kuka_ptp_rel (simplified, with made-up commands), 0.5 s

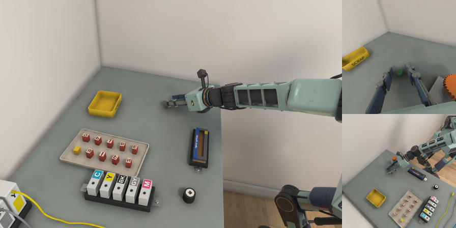R joints -66 63 -60 108 154 22 81, 700 159 825, 83 -5 -55, -5 -100 0, 42. Torso joints 244. Base. Camera 254 765 1364, 46 -63 -63, -75 -65 10

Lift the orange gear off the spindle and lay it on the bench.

PTP_REL {A1 -2.42, A2 -8.50, A3 -5.37, A4 6.68, A5 -10.02, A6 3.45, A7 1.01}
GRIP(62.3)
